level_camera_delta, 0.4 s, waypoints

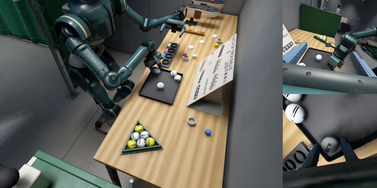R 100 760 885, 30 95 5, -73 27 -63, 51. L 176 545 977, -38 7 -92, -93 -3 37, 110. Base. Camera 794, 0 75 67, 100 0 0

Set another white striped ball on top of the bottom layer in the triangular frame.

R501505501500500500500 B500500500
